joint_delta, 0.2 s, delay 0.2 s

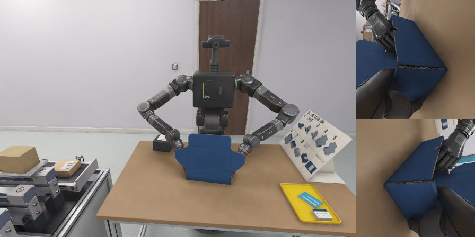R joints 50 48 -80 99 55 -26 -44, 482 -130 23, 58 -3 -82, 3 100 -1, 8, tips 18 42 124, 21 68 124, 4 62 124, -12 63 121, -28 79 110. L joints 55 47 -88 99 47 -20 -32, 485 117 24, 60 0 -80, -4 100 -4, 4, tips 15 -45 123, 21 -64 124, 3 -65 124, -13 -67 121, -27 -67 109. Torso joints 350. Base. Camera 1407 1 727, -91 -17 -37, -17 98 -3

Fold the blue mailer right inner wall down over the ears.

R449506515490442574498492t499512495i500501500m500499499r500501500l500503500 L484499506492480512501496t504473486i500508498m500507498r501503499l500502500 T499 B500500500
